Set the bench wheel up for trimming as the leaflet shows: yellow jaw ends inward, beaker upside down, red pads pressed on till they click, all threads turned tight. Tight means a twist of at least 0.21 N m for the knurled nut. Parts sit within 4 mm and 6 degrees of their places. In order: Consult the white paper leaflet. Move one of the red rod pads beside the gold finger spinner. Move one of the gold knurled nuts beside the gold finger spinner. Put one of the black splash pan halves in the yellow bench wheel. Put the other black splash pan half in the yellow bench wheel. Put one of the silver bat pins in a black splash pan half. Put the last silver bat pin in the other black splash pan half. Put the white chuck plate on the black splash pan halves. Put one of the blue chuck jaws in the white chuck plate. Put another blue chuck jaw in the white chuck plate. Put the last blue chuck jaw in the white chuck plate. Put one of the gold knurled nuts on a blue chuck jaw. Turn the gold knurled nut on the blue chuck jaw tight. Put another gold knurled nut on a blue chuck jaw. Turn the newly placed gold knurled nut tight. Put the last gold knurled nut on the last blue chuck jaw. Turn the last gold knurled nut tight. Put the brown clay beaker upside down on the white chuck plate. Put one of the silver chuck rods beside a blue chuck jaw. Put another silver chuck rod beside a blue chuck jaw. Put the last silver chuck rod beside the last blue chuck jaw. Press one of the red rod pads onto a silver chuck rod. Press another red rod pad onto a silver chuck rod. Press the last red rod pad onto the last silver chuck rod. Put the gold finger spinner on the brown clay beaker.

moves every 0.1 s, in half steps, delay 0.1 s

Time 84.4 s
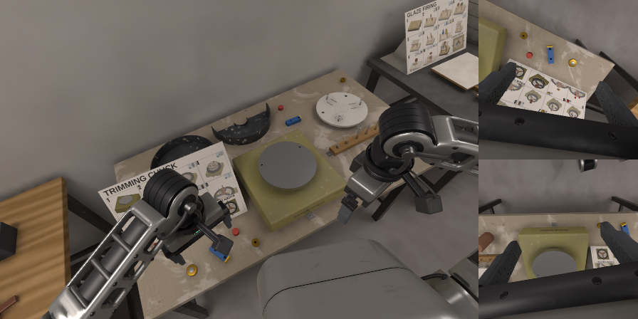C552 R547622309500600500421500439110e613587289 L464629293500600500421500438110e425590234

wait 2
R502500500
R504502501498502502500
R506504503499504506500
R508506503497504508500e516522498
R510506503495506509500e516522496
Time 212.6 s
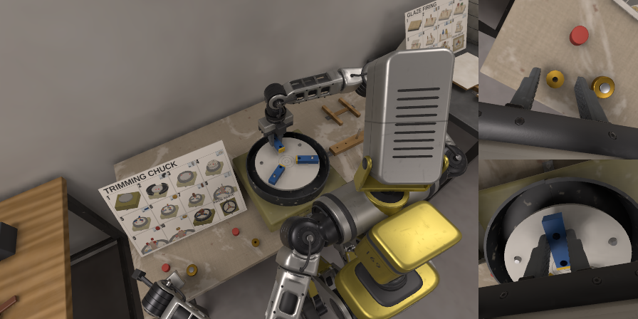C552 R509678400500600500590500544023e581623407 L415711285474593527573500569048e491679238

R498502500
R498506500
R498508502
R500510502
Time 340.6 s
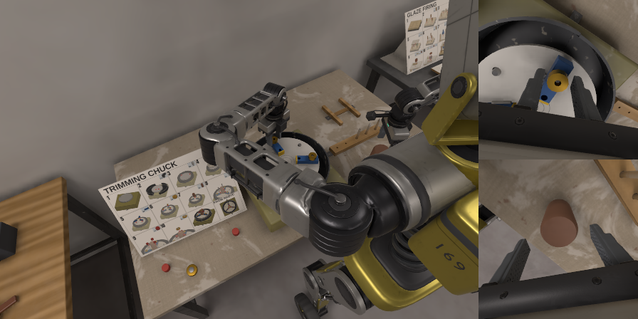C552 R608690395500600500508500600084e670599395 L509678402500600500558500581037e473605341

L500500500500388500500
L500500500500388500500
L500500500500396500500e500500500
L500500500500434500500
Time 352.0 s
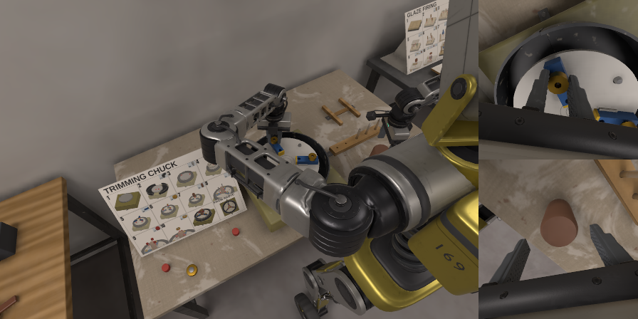C552 R608690395500600500508500600084e671599395 L509679402500600500597500477025e473604342

L498504498500538500500
L498504500500536500500
L498504500500536502500
L498504500500536502500
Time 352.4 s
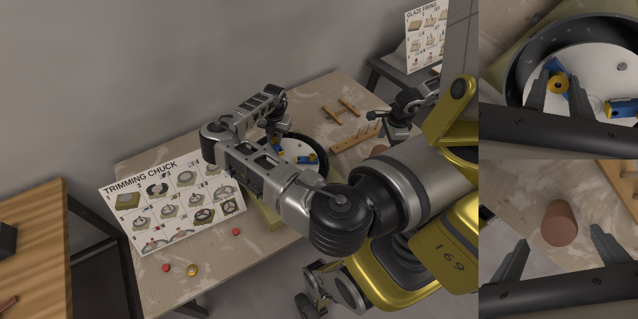C552 R608690395500600500508500600084e671599395 L509679402501600500589500454027e473604342

L498504500500536500500
L498504500498534500500
L498504498498534502500
L498504498500534502500
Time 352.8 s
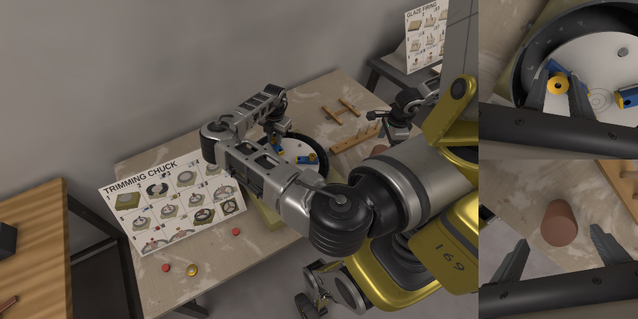C552 R608690395500600500508500600084e671599395 L509679402500600500576500435027e473604342

L498502500500534500500
L498502500500534500500
L498502500500532500500
L498502500500532500500
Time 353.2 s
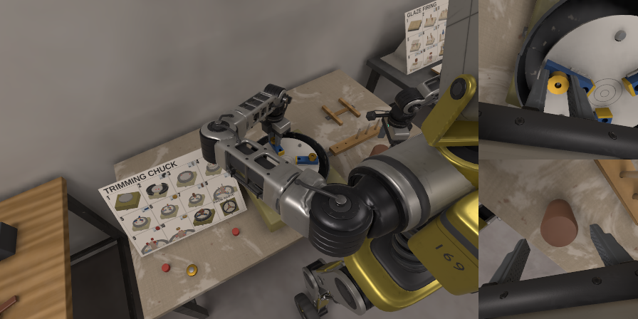C552 R608690395500600500508500600084e671599395 L509679401500600500558500418025e473604342

L498502500500534500500
L498502502500536500500
L498502502500536500500e502492504
L498502502500536502500
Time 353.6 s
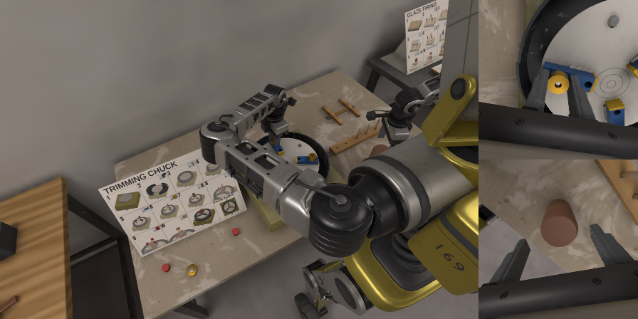C552 R608690395500600500508500600084e671599395 L509679401501600500538499408027e473603342

L498502502500534502500
L500502502500534500500
L500502502502534500500
L500502502502534500500
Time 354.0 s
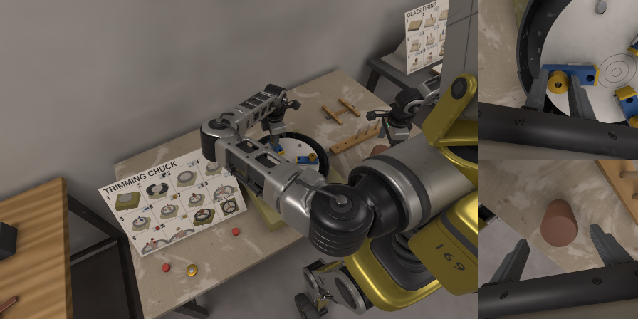C552 R608690395500600500508500600084e670599395 L509679401500600500515500401027e473603342

L498502502500534500500
L498502502500532500500
L500500502500532500500
L500500502500532500500
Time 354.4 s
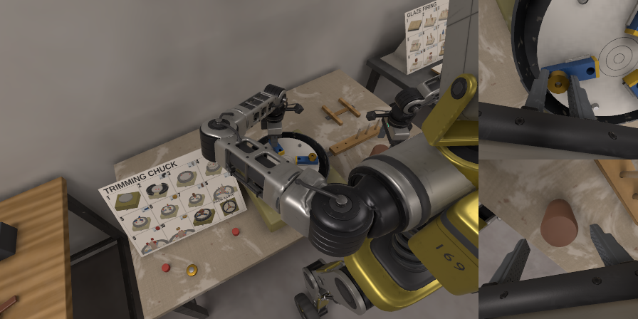C552 R608690395500600500508500600084e671599395 L508679401500600500491500400026e473603342

L500500502500532500500
L500500502500530500500
L500500502500534500500
L502500502500536500500
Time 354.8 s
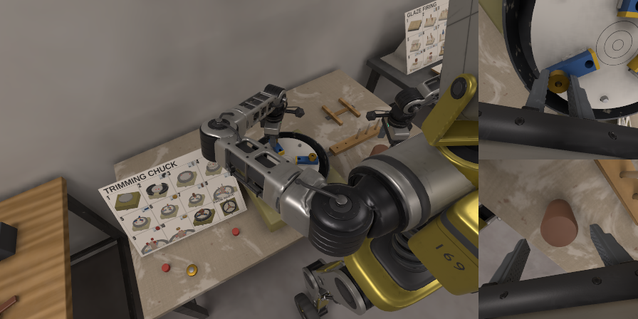C552 R608690395500600500508500600084e671599395 L508679401500600500471500404026e473603342

L502500502500536500500
L500500500500534500500
L500500502500534500500
L500500502500534500500
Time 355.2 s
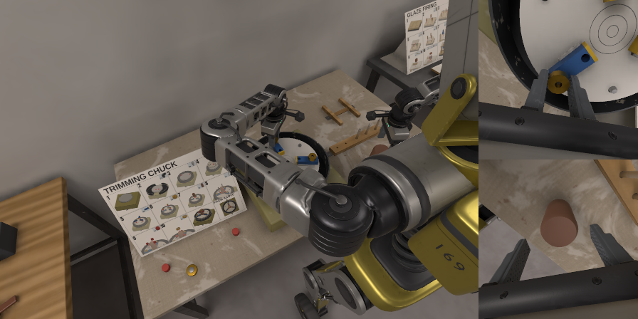C552 R608690395500600500508500600084e671599395 L508679401500600500449500414027e473603342

L502500500500534500500
L502500500500534500500
L500500500500532500500
L500500500500532498500
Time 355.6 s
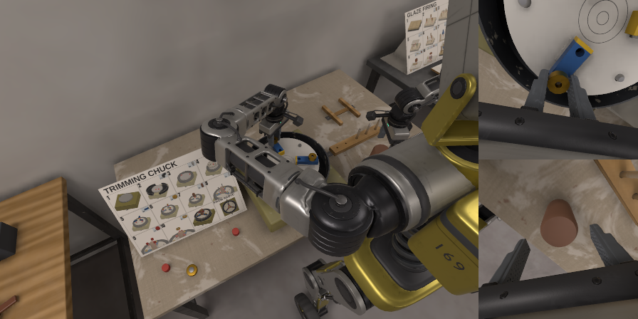C552 R608690395500600500508500600084e671599395 L509679401500600500429500429027e473602342

L500500500500532498500
L500500500500530500500
L500500500500530500500
L500500500500534500500
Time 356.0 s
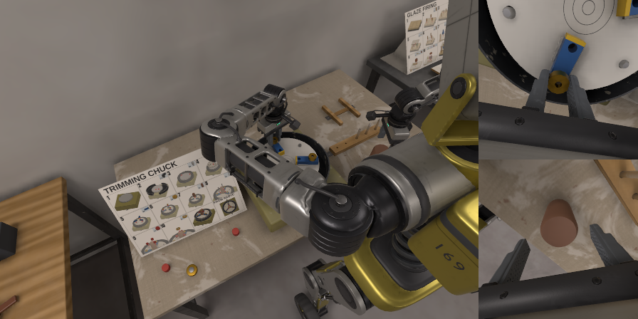C552 R608690395500600500508500600084e671599395 L508679401500600500416500446026e473603342

L500500500500536500500
L500500500500536500500
L500500500500534500500
L500502500500534500500
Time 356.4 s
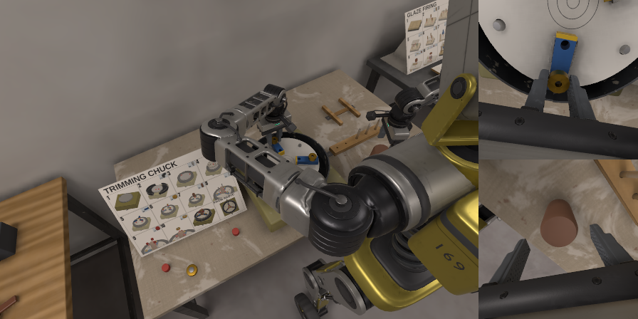C552 R608690395500600500508500600084e671599395 L509679402500600500405500467027e473603342

L500502500500532502500
L500502498500520500500
L500502498500508500500
hold
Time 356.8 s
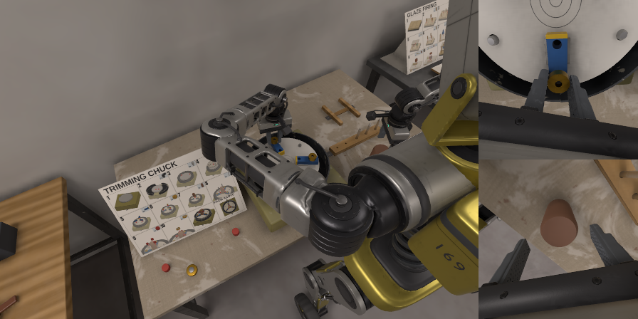C552 R608690395500600500508500600084e671599395 L509679402500600500401500484027e473603342

hold
L500496500
L500490498500502500510
hold
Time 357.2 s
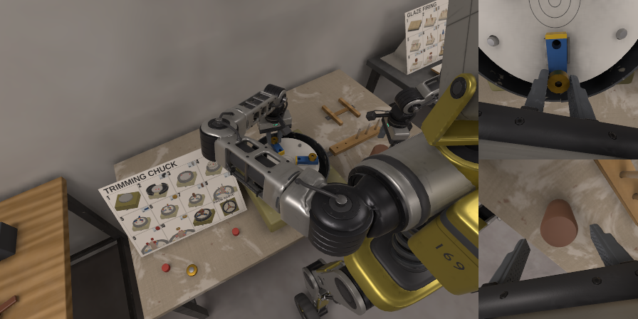C552 R608690395500600500508500600084e671599395 L509679401500600500401500485037e473602342

L500494500
hold
L500500502500492500500
L500500500500454500500
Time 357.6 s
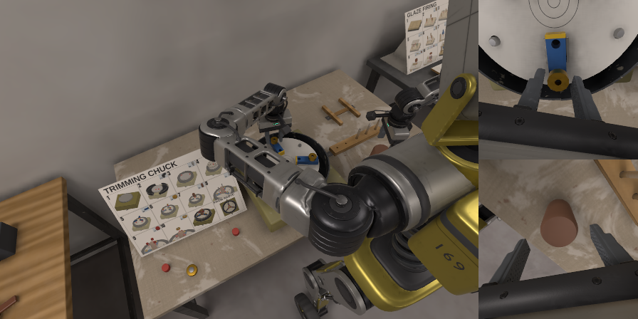C552 R608690395500600500508500600084e671599395 L509678401500600500401500483037e473602342

L500500500500414500500
L500500500500394500500e502496504
L500500500500390500500
L500500500500388500500
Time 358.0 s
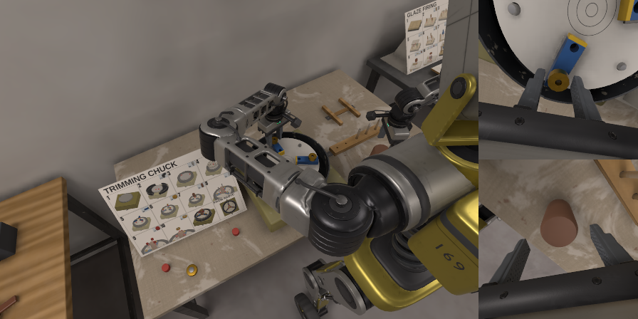C552 R608690395500600500508500600084e671599395 L509678401500600500436500423037e473601342

L500500500500388500500
L500500500500390500500
L500500500500390500500
L500500500500388500500
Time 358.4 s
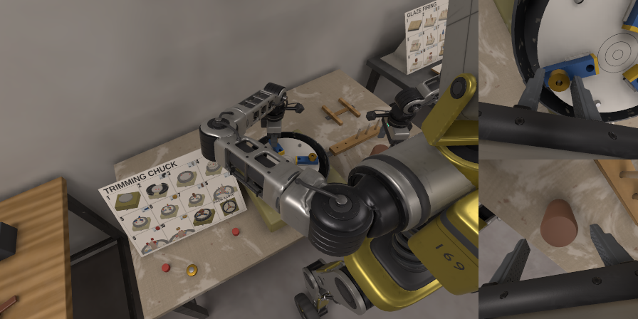C552 R608690395500600500508500600084e671599395 L509678401500600500512500401037e473602342

L500500500502388500500
L500500500502390500500
L500500500500390500500e500496500
L500500500500390500500
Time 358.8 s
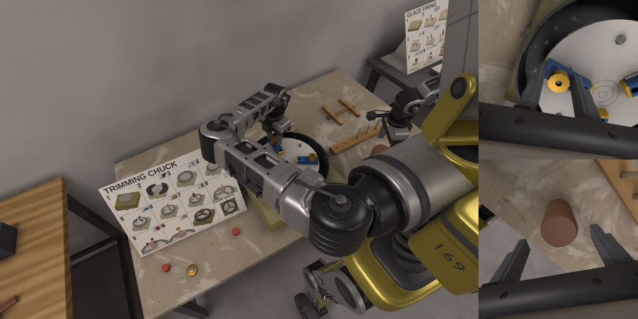C552 R608690395500600500508500600084e670599395 L509678401500600500581500441037e473603342

L500500500500388500500
L500500500500388500500
L498500500500390500500
L500500500500390500500
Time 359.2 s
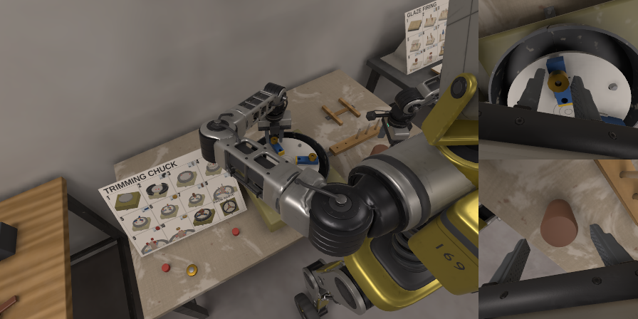C552 R608690395500600500508500600084e670599395 L508678402500600500598500518037e473603342

L500500500500396500500
L500500500500434500500
L500500500500476500500
L500500500500496500500
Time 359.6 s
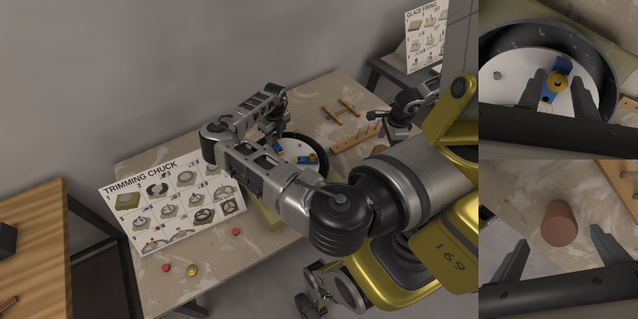C552 R608690395500600500508500600084e670599395 L508678402500600500578500563037e473604342

hold
L500500500500504500500
L500500498500526500500
L500500498500544500463
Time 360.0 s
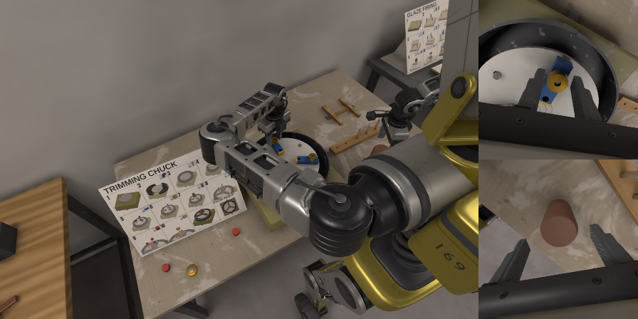C552 R608690395500600500508500600084e670599395 L509678401500600500582500557037e473604341

L498500498500534500500
L500500500500514500500
hold
hold
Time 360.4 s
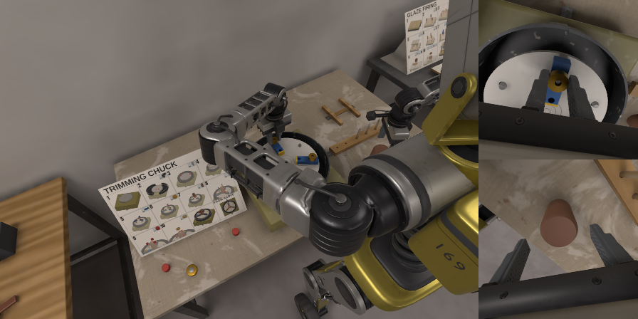C552 R608690395500600500508500600084e670599395 L509678401500600500589500545026e473604341

L500502500500506500500
L500504500500510500500
L500506500500512500500
L500508500500512500500
L500510500500514500500
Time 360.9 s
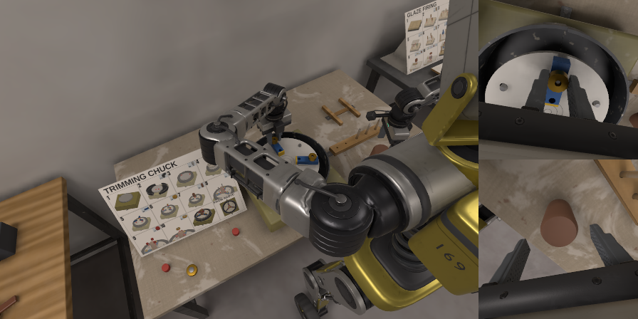C552 R608690395500600500508500600084e670599395 L508678401500600500591500541026e473604341

L500500500500498500500
hold
hold
hold
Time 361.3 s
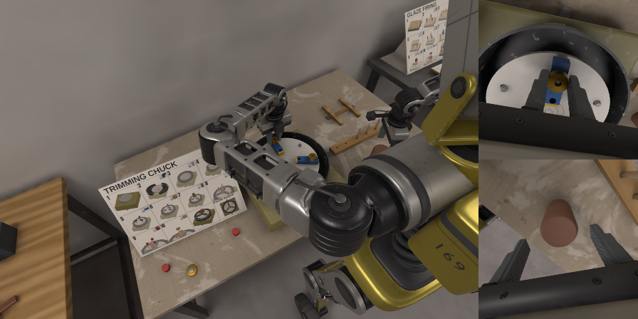C552 R608690395500600500508500600084e670599395 L508678401500600500591500540026e473604341

hold
L500504500500506500500
L500510500500514500500
L500510500500520500500
L500510500500522500500
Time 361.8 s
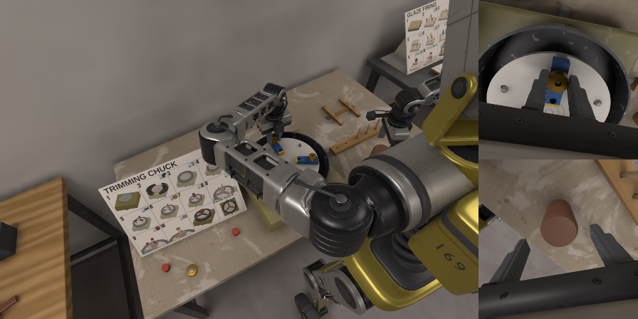C552 R608690395500600500508500600084e670599395 L508678402500600500593500536027e473604341

hold
L500510500500508500500
hold
hold
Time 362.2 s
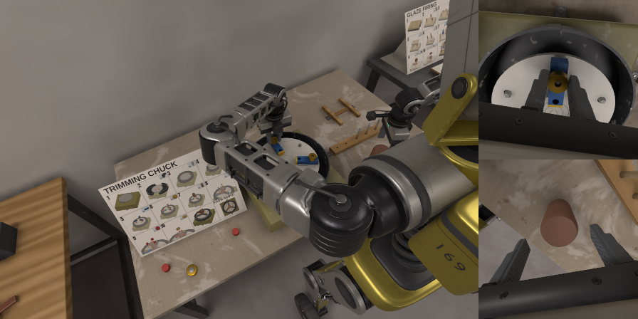C552 R608690395500600500508500600084e670599395 L508678402500600501596500529027e473604341

L500504500500498500500
L500502502500492500500
L500500502
hold
